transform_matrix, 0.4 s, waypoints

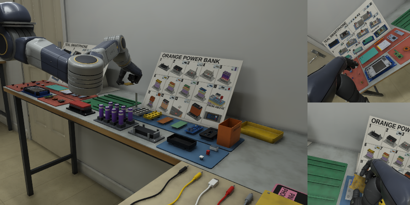R 510 -268 136, 8 38 -92, 98 -20 0, 23, tips 17 20 107, 17 72 108, 6 45 64, -10 43 57, -22 41 52. L 268 392 236, 0 0 -100, -100 0 0, 96, tips 15 12 123, 21 -106 124, 4 -106 125, -13 -107 122, -28 -104 102. Base. Camera -256 -1059 385, 74 61 -29, 64 -76 3
right matrix: 0.186 0.979 0.080 0.510 0.902 -0.203 0.382 -0.268 0.390 0.001 -0.921 0.136; gripper: 0.023; thumb: 0.017 0.020 0.107; index: 0.017 0.072 0.108; middle: 0.006 0.045 0.064; ring: -0.010 0.043 0.057; little: -0.022 0.041 0.052
left matrix: 0.000 -1.000 -0.002 0.268 -1.000 0.000 -0.002 0.392 0.002 0.002 -1.000 0.236; gripper: 0.096; thumb: 0.015 0.012 0.123; index: 0.021 -0.106 0.124; middle: 0.004 -0.106 0.125; ring: -0.013 -0.107 0.122; little: -0.028 -0.104 0.102
base: 0.000 0.000 0.000

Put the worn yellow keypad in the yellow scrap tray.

right matrix: 0.308 0.943 0.130 0.510 0.868 -0.334 0.367 -0.413 0.389 0.000 -0.921 0.132; gripper: 0.008; thumb: 0.017 0.024 0.105; index: 0.017 0.068 0.107; little: -0.021 0.040 0.052
left matrix: -0.001 -1.000 -0.001 0.268 -1.000 0.001 -0.001 0.392 0.001 0.001 -1.000 0.236
